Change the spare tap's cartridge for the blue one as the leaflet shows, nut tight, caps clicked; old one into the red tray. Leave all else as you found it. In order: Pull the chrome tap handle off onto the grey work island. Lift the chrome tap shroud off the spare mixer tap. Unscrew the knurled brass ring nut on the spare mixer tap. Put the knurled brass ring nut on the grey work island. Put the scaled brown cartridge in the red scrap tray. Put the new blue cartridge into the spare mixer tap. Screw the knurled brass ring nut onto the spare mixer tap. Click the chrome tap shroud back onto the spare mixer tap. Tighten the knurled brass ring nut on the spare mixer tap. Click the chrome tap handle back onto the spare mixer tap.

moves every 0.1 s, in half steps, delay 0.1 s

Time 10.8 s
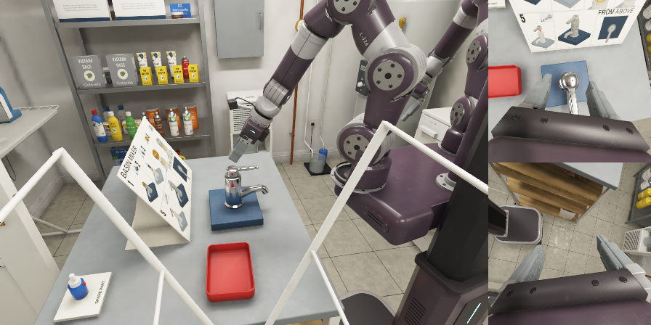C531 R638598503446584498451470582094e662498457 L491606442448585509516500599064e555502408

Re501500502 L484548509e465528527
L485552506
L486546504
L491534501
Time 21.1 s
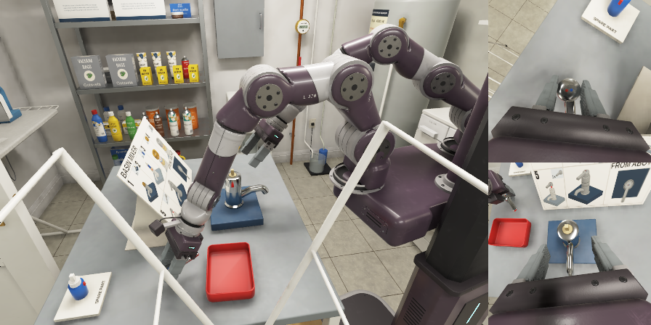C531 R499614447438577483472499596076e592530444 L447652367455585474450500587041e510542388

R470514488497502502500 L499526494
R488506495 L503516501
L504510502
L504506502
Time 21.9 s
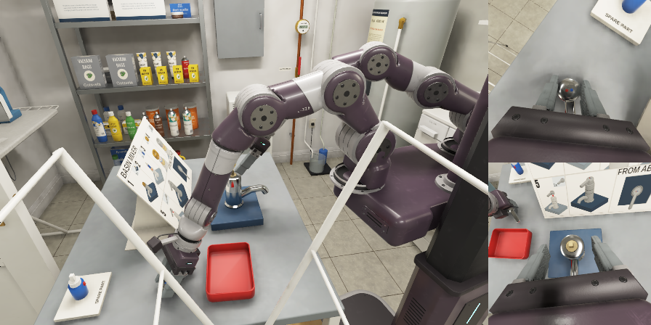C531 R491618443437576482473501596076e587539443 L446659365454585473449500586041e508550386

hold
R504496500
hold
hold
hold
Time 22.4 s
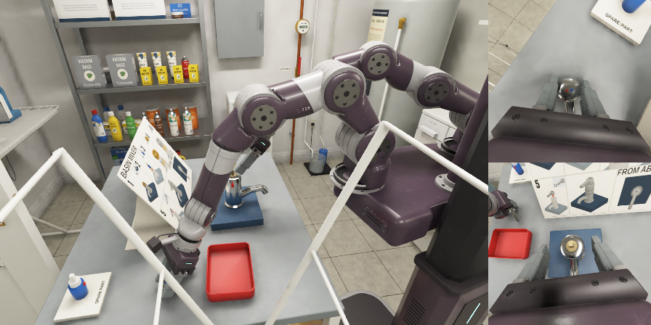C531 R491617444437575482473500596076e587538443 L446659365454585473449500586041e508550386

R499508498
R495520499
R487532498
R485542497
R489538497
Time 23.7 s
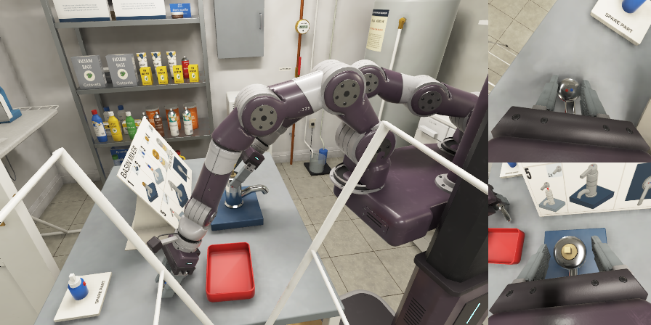C531 R486629443437575482473500596076e582550443 L446659365454585473449500586041e508550386

R504500500500500500460
R503500501500500500490
R503500501500500500490
R503500501500500500490
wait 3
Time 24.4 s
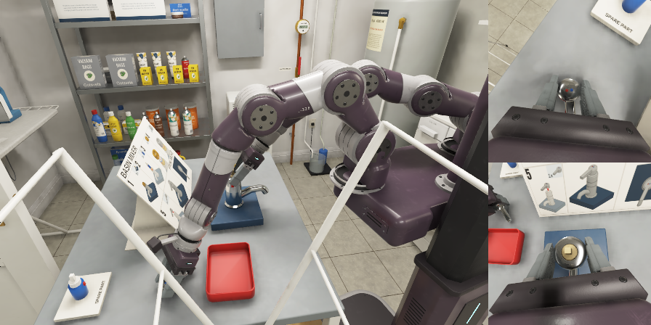C531 R486629443436575482473500596054e582550443 L446659365454585473449500586041e508550386

hold
R503492501 L504500500
R503486501 L503500501502500499523
R504476500
R504472500
R503460498
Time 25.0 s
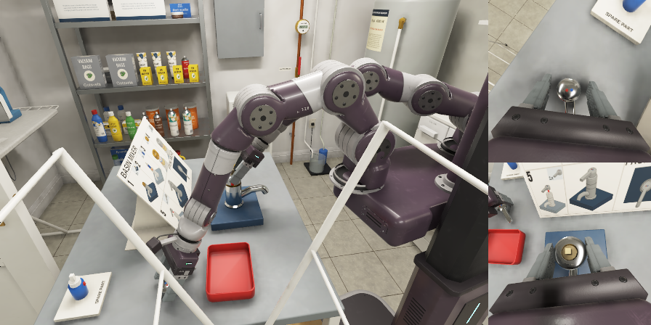C531 R486627443437575482473500596054e583548443 L446659365455585473449500586064e507550386

R504448500
R504444500
R504444502 L504494500500500500506
R510452517500502500500 L507484500
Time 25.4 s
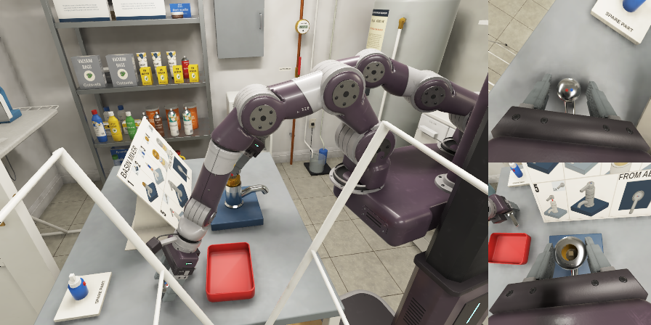C531 R486617443436575482473500596054e585542442 L446659365455585473449500586064e508550386

R518464538500506500500 L511470507500502500500
R528472567500510500500 L520448523502512499500
R537482592500514500500 L529434541503522494500
R541488603500518500500 L533434553504528491500
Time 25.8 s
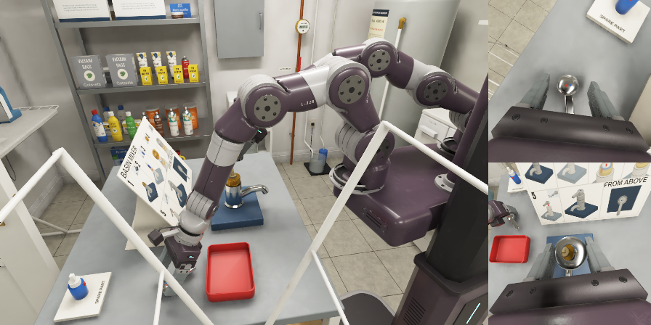C531 R489609451436575485478500597054e589536446 L448653367454585475452500588070e511543387

R542494608502522499500 L533444557504534491500
R542498608502526499500 L532452555505536488500
R542500605500526500500 L531460554504536486500
R542500605500524500500 L527466551502536487500
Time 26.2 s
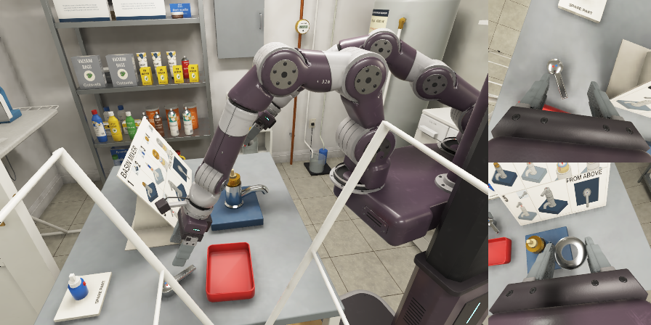C531 R498607475434575496494500600054e594532455 L455640379456589488475500597070e517529390

R543502607502522499500 L527468551502536487500
R540500601502520499500 L529470550502536487500
R536502590502516499500 L530472547502538487500
R527502566500510500500 L529474546500538488500
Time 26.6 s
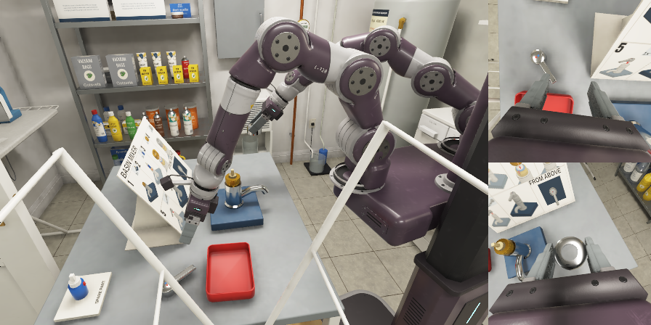C531 R507608498435575506510500599054e599531463 L461633390463593500501501600070e518519392

R518500538 L526476545497536488500
R510498517 L526476545497536488500
R505498504 L526476545497536488500
L529474546497536488500
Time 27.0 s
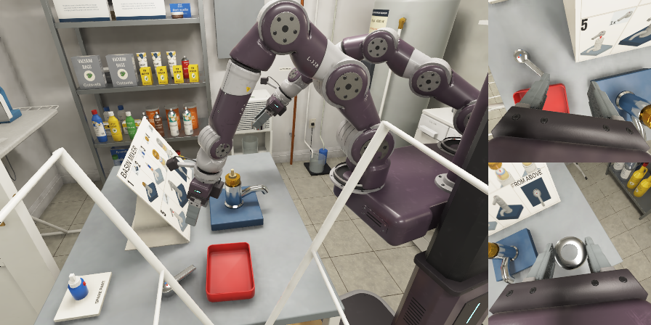C531 R511608508435576509514500599054e600533468 L466627400472596507529501596070e519512396

L529476546497536488500
L527476547496536489500
L527476547494536490500
L528476548495536491500
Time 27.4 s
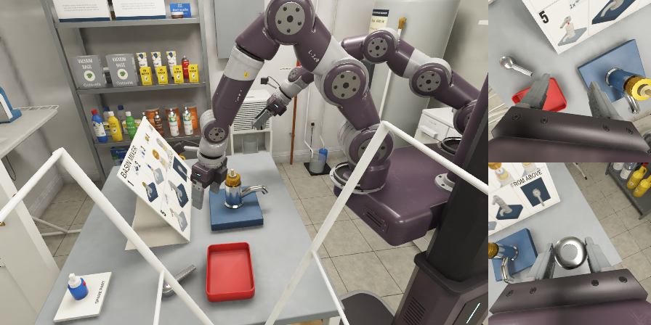C531 R511608508435576509514500599054e600533468 L472622410483598510553500585070e523509400

L529476550495538491500
L530476552492538491500
L529478555491536492500
L532478560492536493500
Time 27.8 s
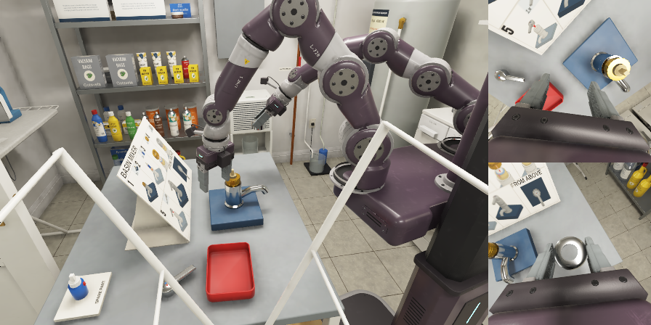C531 R511608508435576509514500599054e600533468 L478618421492599508575500567070e527506406

L536480567492534493500
L539486572492532493500
L537494571494528494500
L526506552497520495500
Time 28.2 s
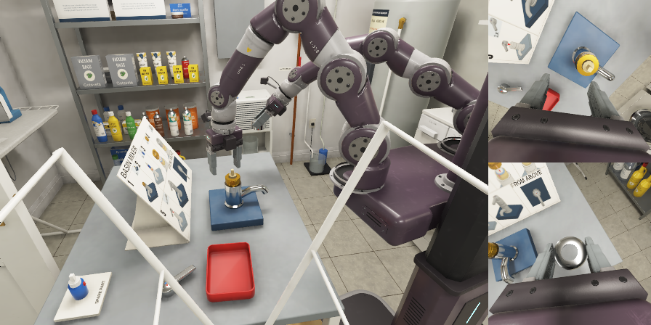C531 R511608508435576509514500599054e600533468 L485614436498600502589501545070e531505414

L516516528499518498500
L508512509500546500500
L503502501500580500500
L503498501500594500500
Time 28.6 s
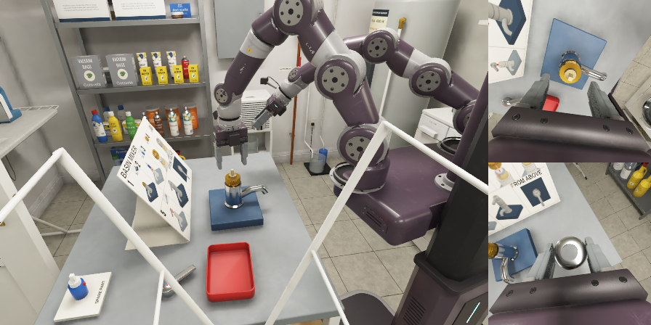C531 R511608508435576509514500599054e600533468 L489616443500600500597500523070e530507419

L504498500500596500500
L503498498500598500500
L502498499500598500500
L502498499500598500500
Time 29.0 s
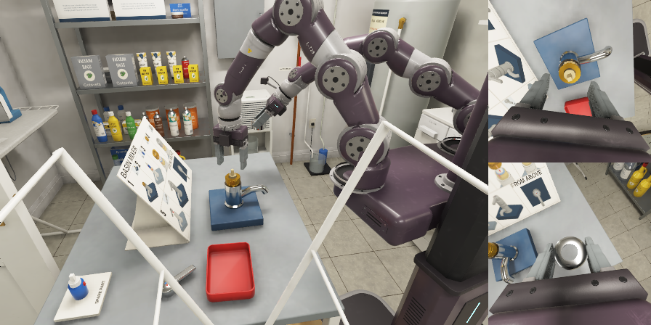C531 R511608508435576509514500599054e600533468 L489616443500600500588500453070e530507419

L502498499500596500500
L502498499500596500500
L503496498498590501500
L503496498498556501500
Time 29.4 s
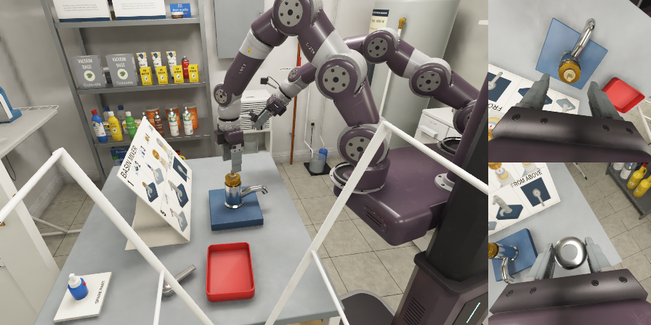C531 R511608508435576509514500599054e600533468 L489617443500600500533500406070e530507419

L503498498500518500500
hold
L502498499500500500500
L503500501
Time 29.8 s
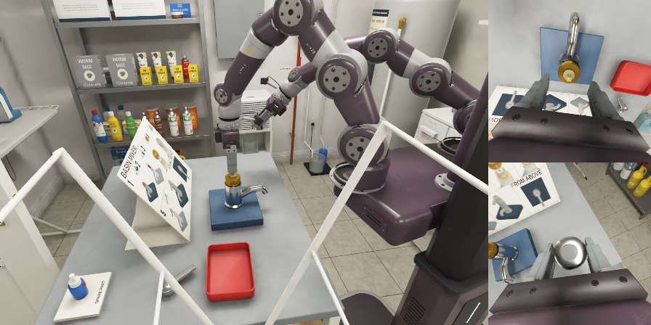C531 R511608508435576509514500599054e600533468 L489616443500600500508500400070e530507419

L503508501
L504518500
L503534501
L504544502
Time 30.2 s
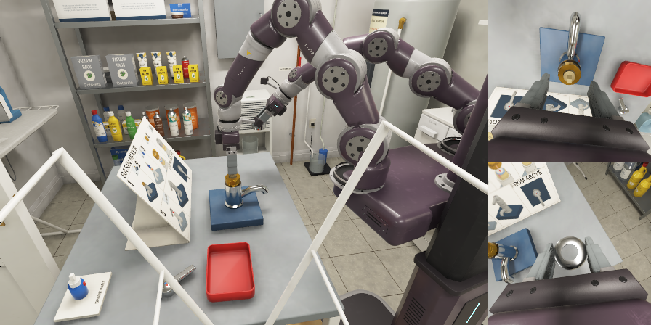C531 R511608508435575509514500599054e600533468 L489619443500600500508500400070e529508420

L503540501
L503528498
L503518498
L503512498
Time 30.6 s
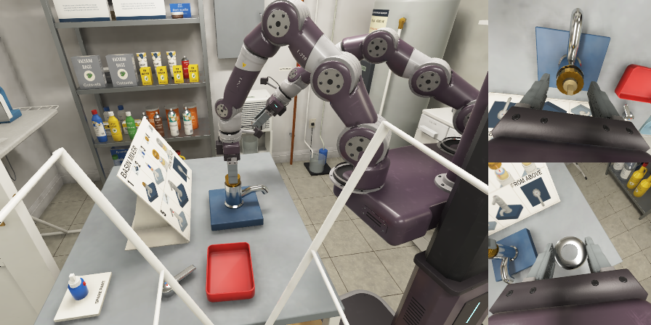C531 R511608508435576509514500599054e600533468 L489628444500600500508500400070e525513423

hold
hold
hold
L503498501500500500460
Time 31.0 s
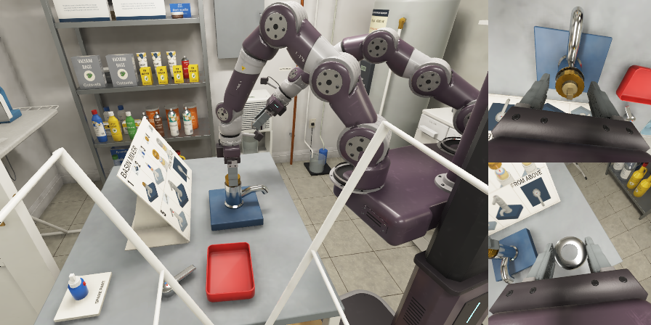C531 R511608508435576509514500599054e600533468 L489629444500600500508500400070e524514423

L503498501500500500460
L502498499501500502460
L500496500501500502490
L500496500500500500490
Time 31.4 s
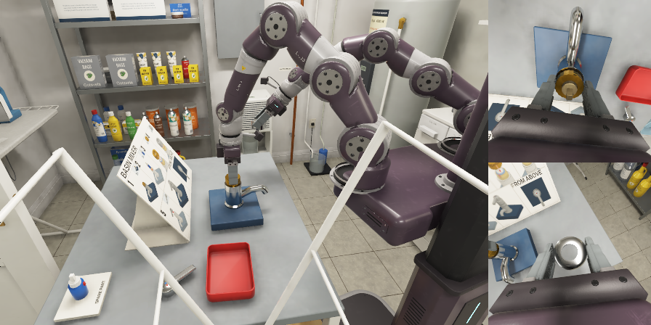C531 R511608508435575509514500599054e600533468 L489630443500600500508500400049e524514423

L501496502500500500490
hold
L501496502501500502500
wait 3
L500496500503458501500
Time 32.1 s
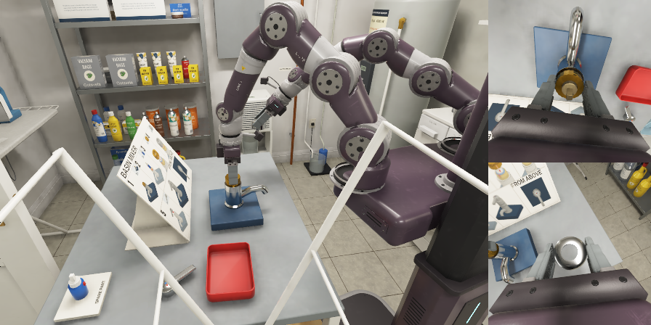C531 R511608508435576509514500599054e600533468 L489630443500600500508500400049e524514423

L501496502503416501500
L501498502503402501500
L500498500503400501500
L500498500503400501500
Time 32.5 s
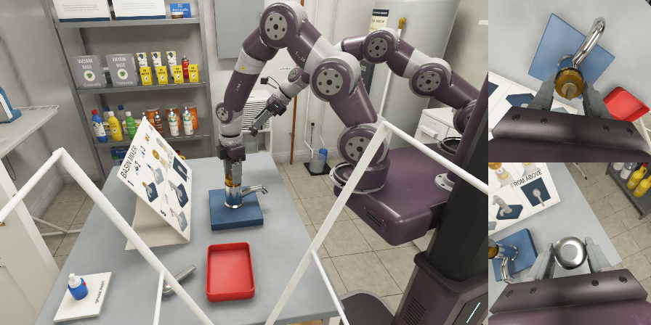C531 R511608508435576509514500599054e600533468 L489629444500600499555499417049e524514423

L502498499501400502500
L502498499501400502500
L502498499501400502500
L502498499501402502500
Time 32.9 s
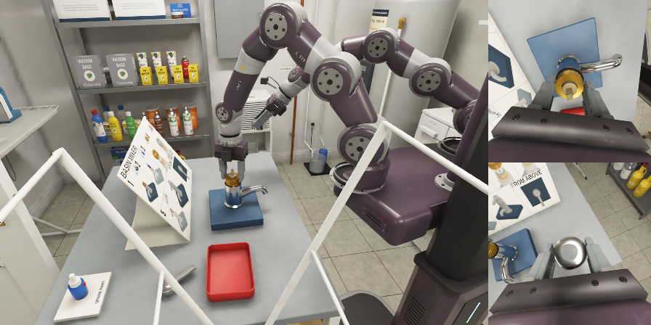C531 R511608508435576509514500599054e600533468 L489629444501600500598499478049e524514423

L502498499501402502500
L502498499501400502500
L504498500501408502500
L504498500500444500500
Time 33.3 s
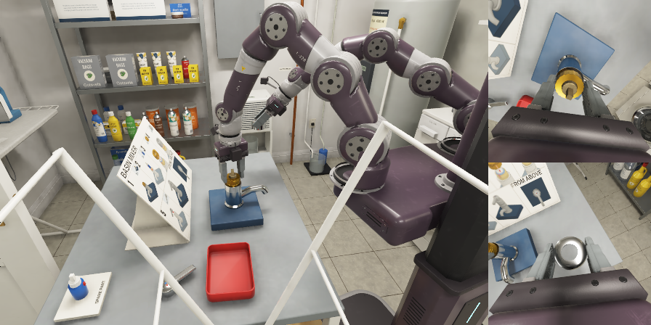C531 R511608508435576509514500599054e600533468 L489629444500600500586500552049e524514423

L504498500500480500500
hold
hold
L504498500500502500513
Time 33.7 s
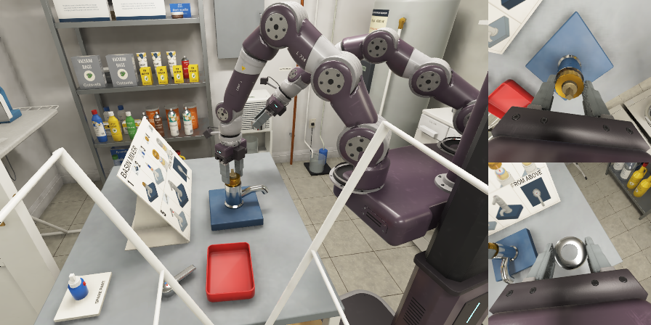C531 R511608508435576509514500599054e600533468 L489629444500600500569500572049e524514423

hold
hold
hold
L501498497500508500500
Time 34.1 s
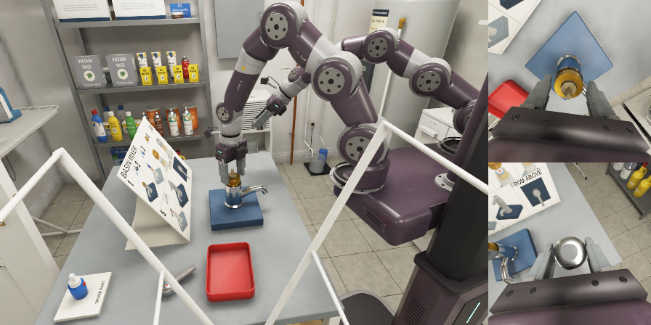C531 R511608508435575509514500599054e600533468 L489629444500600500570500571062e524514423

L502498499500546500500
L502498499500586500500
L502496499498602501500
L503496498499608503500
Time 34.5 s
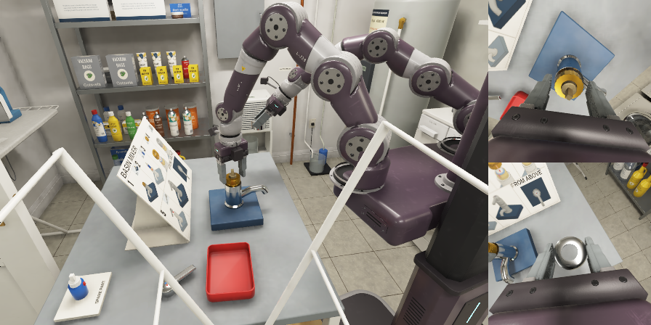C531 R511608508435576509514500599054e600533468 L489630444500600500590500544062e524514423

L503498498500608500500
L502498499500608500500
L502498499500608500500
L502498499500606500500
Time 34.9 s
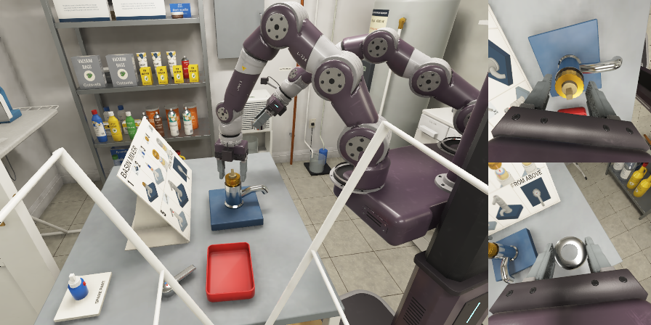C531 R511608508435575509514500599054e600533468 L489629444500600500593500464062e524514423

L502498499500606500500
L503498498498608501500
L503498498498608501500
L503498501500608500500
